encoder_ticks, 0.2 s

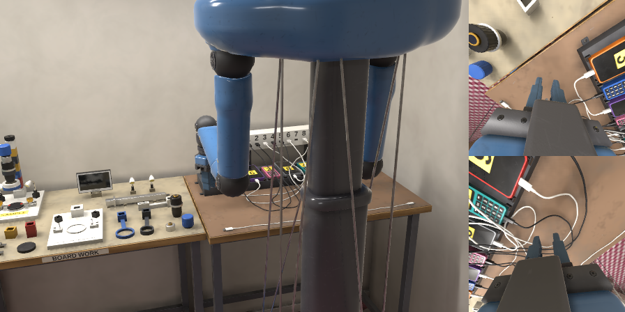R joints 2 -1 113 0 -112 44, 419 -224 907, 0 0 -100, -71 -70 0, 26. L joints 3 -1 113 0 -112 42, 420 236 906, 0 0 -100, 71 -71 1, 21. Torso joints 744. Base. Camera -1200 532 1608, 91 -22 -34, -24 -97 -3
2068,2037,3332,2049,775,2544,26,2083,2038,3334,2049,776,2524,21,744,0,0,2048

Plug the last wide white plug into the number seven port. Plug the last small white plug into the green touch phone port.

2078,2037,3330,2052,777,2535,26,2073,2038,3336,2046,773,2533,21,744,-1,-23,2049
